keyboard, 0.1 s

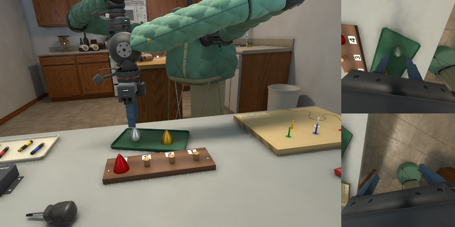R -213 41 935, 0 100 0, -71 0 70, 110. L -125 235 597, 0 100 0, 0 0 100, 45. Camera 1102, -2 35 94, 100 5 0

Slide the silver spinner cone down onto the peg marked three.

L> f10
